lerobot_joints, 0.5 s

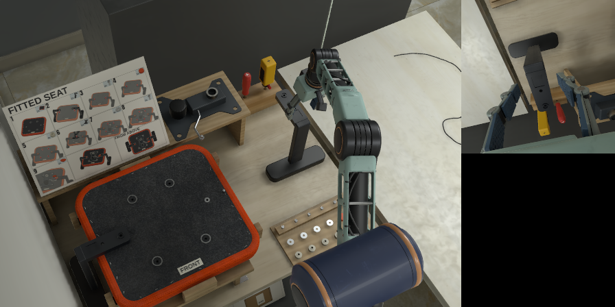R joints 27 45 5 69 1 57 -24, 636 -256 304, 17 0 -98, 0 100 0, 78. Torso joints 410. Base. Camera -265 526 1865, 46 -27 -84, -47 -88 3
{"j1.pos": 27.5, "j2.pos": 45.5, "j3.pos": 5.0, "j4.pos": 68.9, "j5.pos": 0.5, "j6.pos": 56.5, "j7.pos": -24.3, "grip.pos": 56, "t1.pos": 409.7, "forward.pos": 0.0, "left.pos": 0.0, "turn_left.pos": 0.0}

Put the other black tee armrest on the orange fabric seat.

{"j1.pos": 27.2, "j2.pos": 48.8, "j3.pos": 4.6, "j4.pos": 69.7, "j5.pos": 0.5, "j6.pos": 52.5, "j7.pos": -23.6, "grip.pos": 56, "t1.pos": 409.7, "forward.pos": 0.1, "left.pos": -0.2, "turn_left.pos": 0.0}
